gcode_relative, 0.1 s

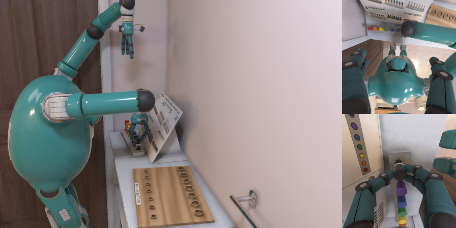R 378 -42 90, -6 1 -100, -100 0 6, 16, tips 0 -17 144, 12 17 145, -12 16 145. L 339 -4 528, 0 0 -100, 0 -100 0, 126, tips 0 75 145, 12 -74 147, -12 -74 147. Base. Camera 30 -1487 723, 32 89 -32, 94 -33 3

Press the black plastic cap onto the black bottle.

T1 G91 G1 X0.0 Y0.3 Z2.2 A0.0 B0.0 C0.0 S3.1
T1 M100 (thumb) 0.0 -7.6 3.0
T1 M100 (index) 0.0 6.5 2.0
T1 M100 (middle) 0.0 6.5 2.0
